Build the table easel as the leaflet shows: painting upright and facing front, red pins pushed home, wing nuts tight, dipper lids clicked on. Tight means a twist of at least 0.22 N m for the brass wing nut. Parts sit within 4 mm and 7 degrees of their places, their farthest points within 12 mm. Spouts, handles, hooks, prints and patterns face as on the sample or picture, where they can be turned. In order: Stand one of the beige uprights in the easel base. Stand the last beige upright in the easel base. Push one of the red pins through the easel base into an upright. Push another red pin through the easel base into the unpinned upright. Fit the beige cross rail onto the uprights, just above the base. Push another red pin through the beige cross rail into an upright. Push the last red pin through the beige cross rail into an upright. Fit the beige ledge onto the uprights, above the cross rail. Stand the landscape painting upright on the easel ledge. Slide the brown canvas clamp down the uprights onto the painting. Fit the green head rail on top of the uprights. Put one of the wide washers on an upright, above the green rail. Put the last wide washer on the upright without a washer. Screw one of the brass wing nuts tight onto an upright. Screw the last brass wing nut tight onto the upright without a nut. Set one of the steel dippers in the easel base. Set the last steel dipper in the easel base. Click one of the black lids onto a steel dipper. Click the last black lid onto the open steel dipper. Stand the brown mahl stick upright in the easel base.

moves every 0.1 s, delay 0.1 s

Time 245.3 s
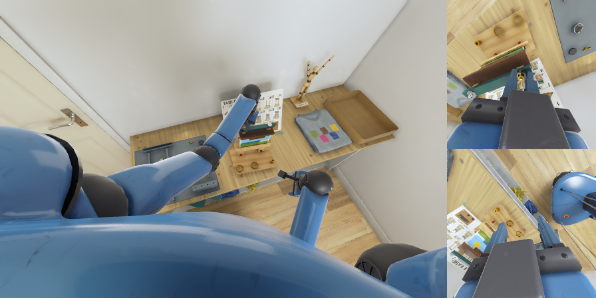C561 R581677301508597524478525406066e554648216 L531672375500600500408500540027e488626309

hold
hold
L500499499500494500500
L500499499500483500500
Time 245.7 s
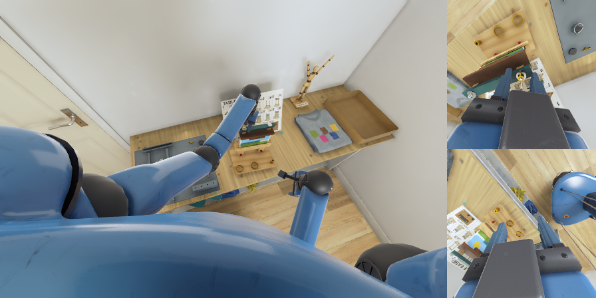C561 R581677301508597524478525406066e554648216 L531672375500600500408500539041e488625309

L500500500500470500500
L500500500500457500500
L500500500500449499500
L500500500500446499500
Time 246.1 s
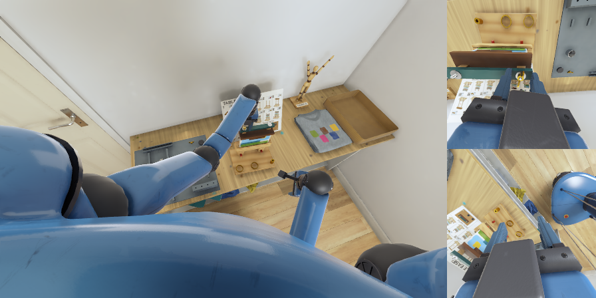C561 R581677301508597524478525406066e554648216 L531672375500600500401500487041e488625309

L500499500500447500500
L500499500499447500500
L500500500499446500500
L500500500500446500500
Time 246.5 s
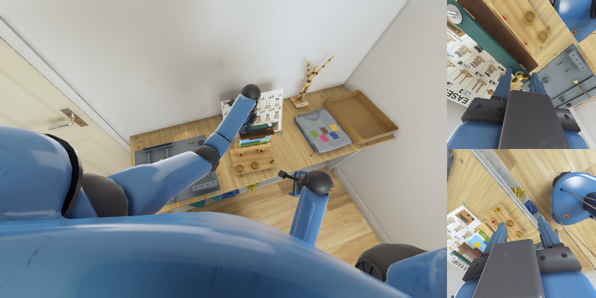C561 R581677301508597524478525406066e554648216 L531672375501600500441500419041e488625309

L500500500500447500500
L500500499500447500500
L500499500500446500500
L500499500500446500500
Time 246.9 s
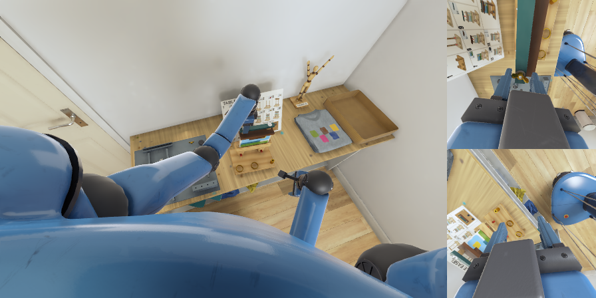C561 R581677301508597524478525406066e554648216 L531672375500600500519500402041e488626309

L500500500500453500500
L500500499499464500500
L500500499499477500500
L500499500500490500500
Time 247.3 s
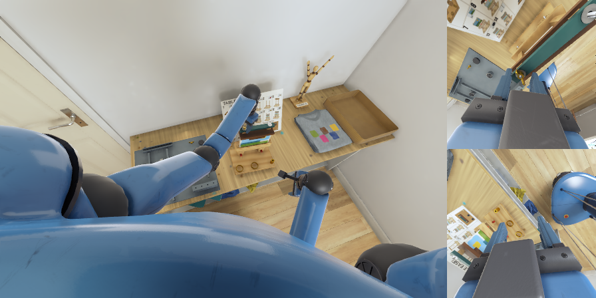C561 R581677301508597524478525406066e554648216 L531672375500600500571500429041e488625309

hold
L500500500
L500500500500500500460
hold
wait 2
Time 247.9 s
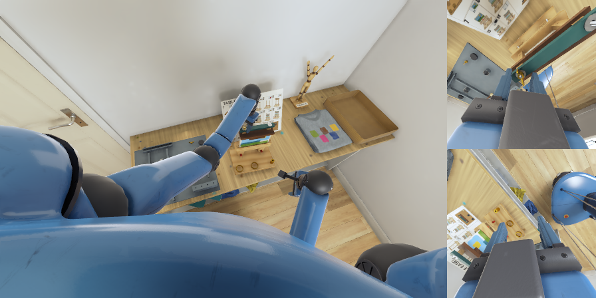C561 R581677301508597524478525406066e554648216 L531671375500600500577500436041e488625309

hold
hold
hold
hold
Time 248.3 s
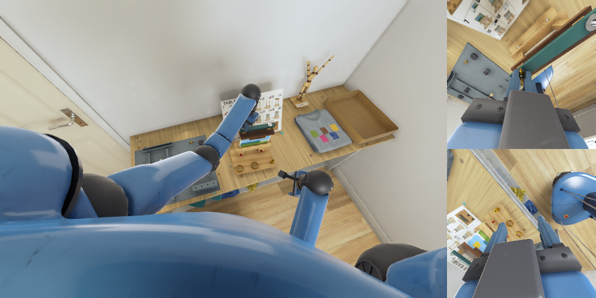C561 R581677301508597524478525406066e554648216 L531671375500600500577500436012e488625309

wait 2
L500500500500511500500
L500500500500524500500
L500500500500537500500
L500500500500547500500
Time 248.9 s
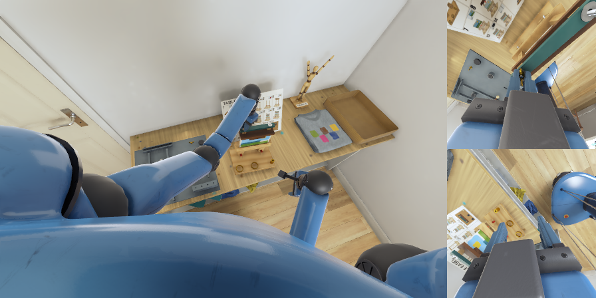C561 R581677301508597524478525406066e554648216 L531671375500600500565500424012e488625309

L500500499500551500500
L501500499500550500500
L501500499500542500500
L501500499500531500500
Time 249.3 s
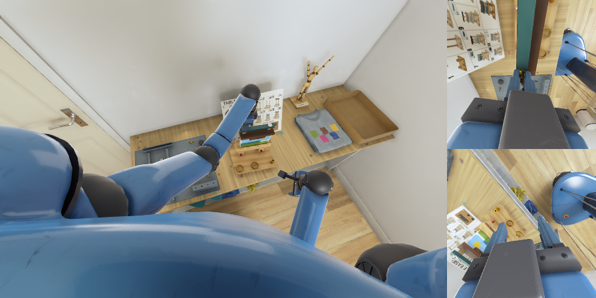C561 R581677301508597524478525406066e554648216 L531671375500600500498500400012e488626309

L501500499500517500500
hold
hold
L502500499499499500500
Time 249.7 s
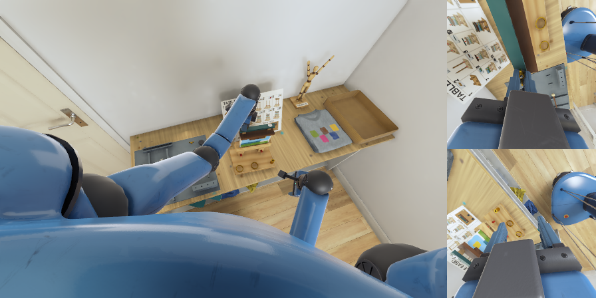C561 R581677301508597524478525406066e554648216 L531671375500600501470501405012e488626309

L502500499499497500514
hold
hold
hold
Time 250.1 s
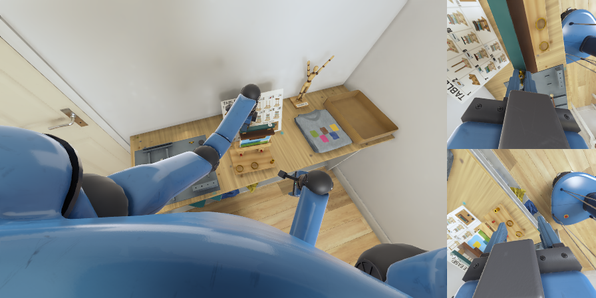C561 R581677301508597524478525406066e554648216 L531672375500600500472500404020e488625309

L500499500
L499494500
L499487500
L498479505501499499500
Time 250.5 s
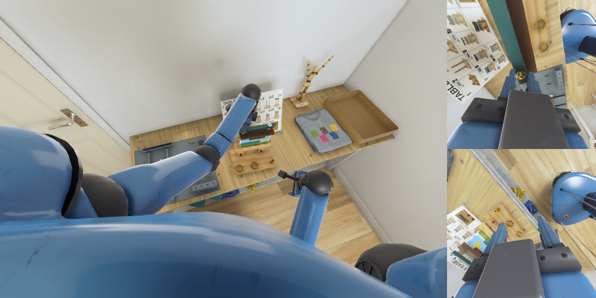C561 R581677301508597524478525406066e553648216 L531671375500600500473500404026e488625309

L497476513502498499500
L492487528503497498500
L486501541504496497503
L479511544505495497500
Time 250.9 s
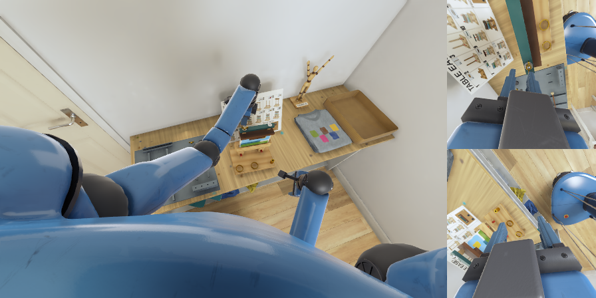C561 R581677301508597524478525406066e553648217 L529663382502600503475503403026e488622314

L472515540505495498500
L464517531503494499500
L459517520501493499500
L455517506499493500500
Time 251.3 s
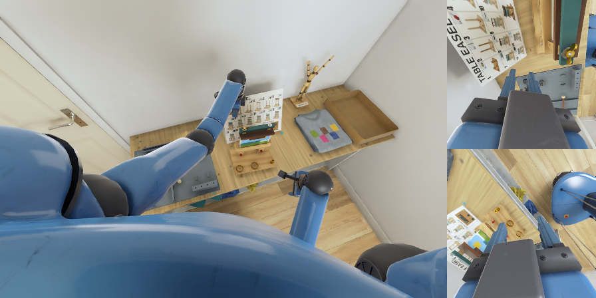C561 R581677301508597524478525406066e553648216 L517669398505600508483509402026e482617320

L453516495497493502500
L452515488496493502500
L453515486495493502500
L453516490496493501500
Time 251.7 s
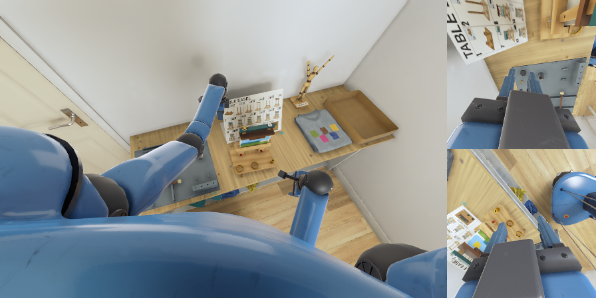C561 R581677301508597524478525406066e554648216 L497676398503600505494505400029e472623319

L453516497498493501500
L452518502499493501500
L453518505499493501500
L453518505500493501500
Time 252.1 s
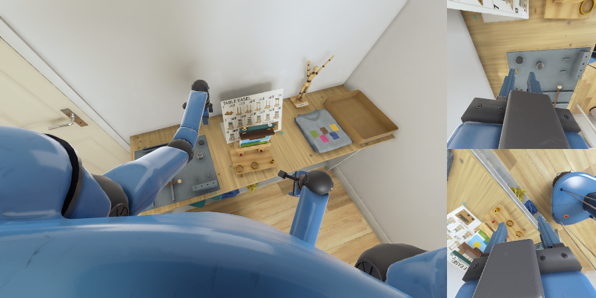C561 R581677301508597524478525406066e554648216 L476683396501600501505501400029e463627317

L453516505501493500500
L456514501500494500500
L462512499499495501500
L473508497499496501500
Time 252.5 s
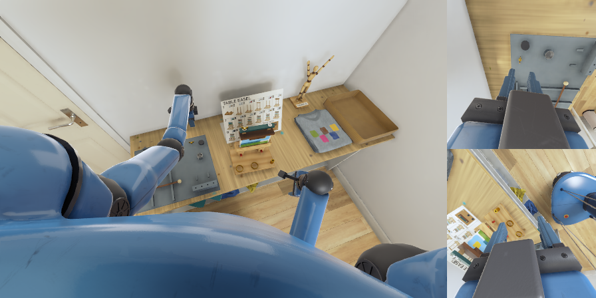C561 R581677301508597524478525406066e554648216 L456691398501600501515501401029e454627317

L484504497500497500500
L493501498
L499500499
hold
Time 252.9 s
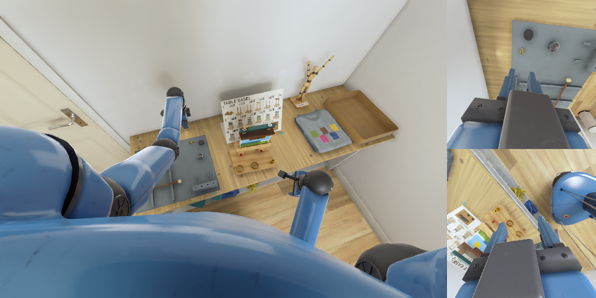C561 R581677301508597524478525406066e554648216 L447693397501600500519500402029e451627317

hold
R500500500 L500500500
R500503500e500503500 L500503500e500503501
R500508500e500509500 L500508500e500508501
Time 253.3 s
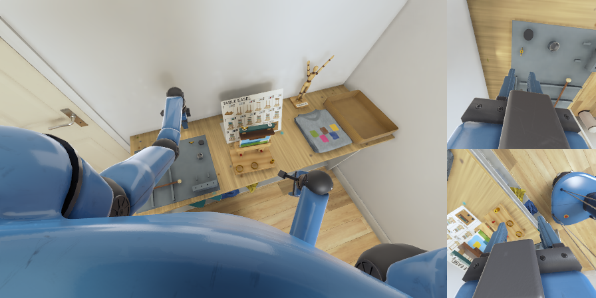C561 R581677301508597524478525406066e554648216 L447694397501600500519500402029e451627317

R500514500e500515500 L500514500e500515500
R500519500e500519500 L500519500e500519500
R500524500e500520499 L500524500e500520501
R500525500e499520498 L500525500e500520501
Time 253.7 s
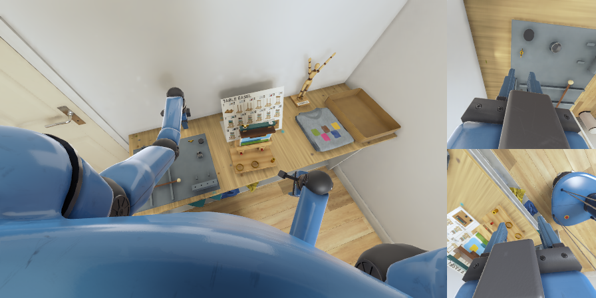C561 R581678301508597524478525406066e554648216 L447694397501600500519500402029e451627317

R500522499e500520499 L500521500e501520500
R500519499e500520500 L500519500e501520500
R500519500e500520500 L500519500e500520500
R500520500e500520500 L500520500e500520500
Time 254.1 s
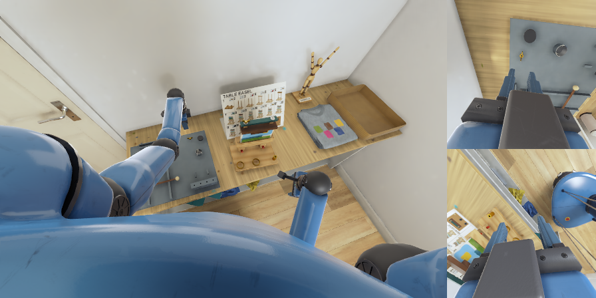C561 R581679301508597524478525406066e553649216 L447695397501600500519500402029e451628317

R500519500e500520500 L500519500e500520500
R500519500e500520500 L500519500e500520500
R500520500e500520500 L500520499e501520500
R500520500e500520500 L500520499e501520500
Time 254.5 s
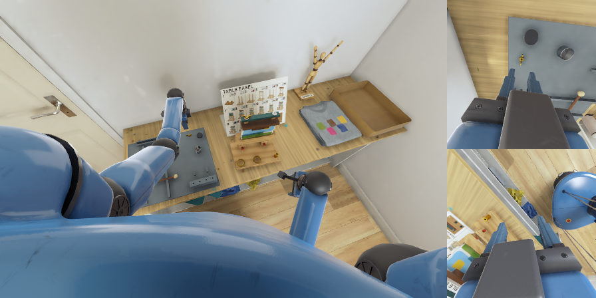C561 R581679301508597524478525406066e553648216 L447695397501600500519500402029e451627317

R500519499e500520500 L500519500e500520500
R500519500e500520500 L500519500e500520501
R500519500e500520500 L500519500e500520500
R500519500e500520500 L500519500e500520500
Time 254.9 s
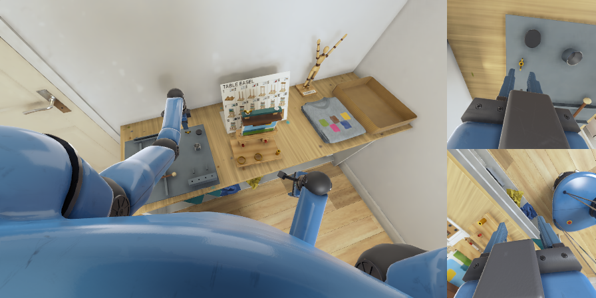C561 R581679301508597524478525406066e553648216 L447695397501600500519500402029e451627317

R500519500e500520500 L500519500e501520500
R500516500e500520501 L500516500e501520500
R500511500e501519503 L500511500e501519499
R500505499e501511502 L500506500e500511500
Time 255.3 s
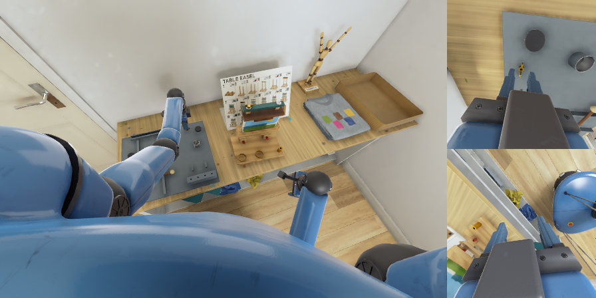C561 R581678301508597524478525406066e553648216 L447695397501600500519500402029e451627317

hold
R500500500
L500500499
hold
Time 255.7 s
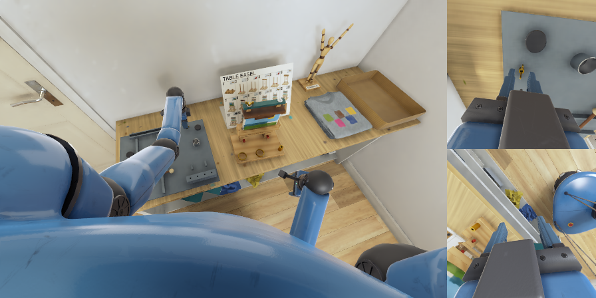C561 R581677301508597524478525406066e554648216 L447693397501600500519500402029e451627317

hold
L500503500
L500506499
L500509499500499501500
L500513500
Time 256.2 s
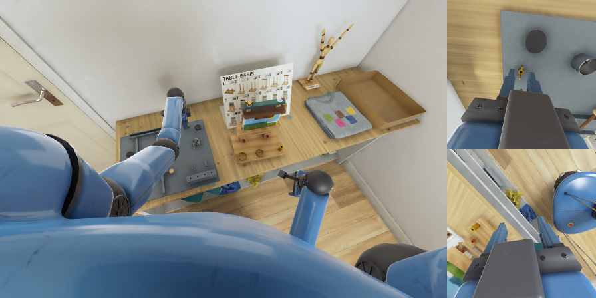C561 R581677301508597524478525406066e554648216 L447695397501600500519500402029e451627317

L500512500
L500509500
L500506500
hold
